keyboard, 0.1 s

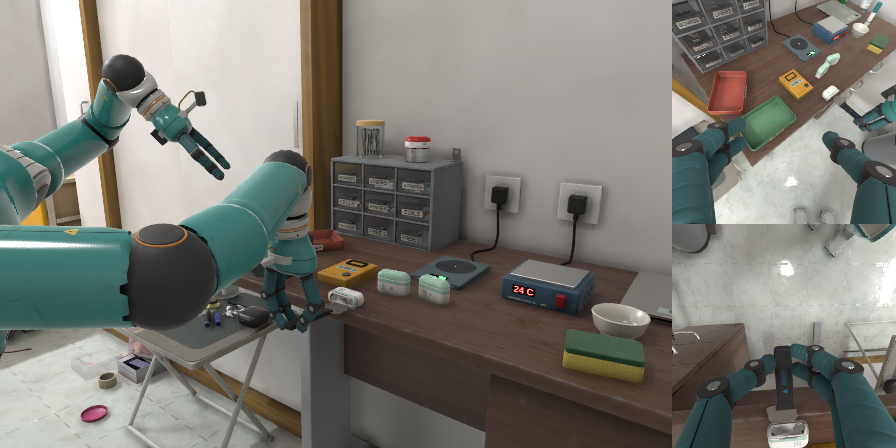R -68 347 733, 2 100 9, -78 -4 62, 13, tips 0 -17 145, 12 13 146, -12 15 147. L -228 143 973, 66 75 9, 18 -3 -98, 84, tips 0 51 146, 12 -49 147, -12 -49 147. Camera 365, 0 25 97, 100 0 0

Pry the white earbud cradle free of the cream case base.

R> x13 L> d2 f1 w4 k1 q1 j1
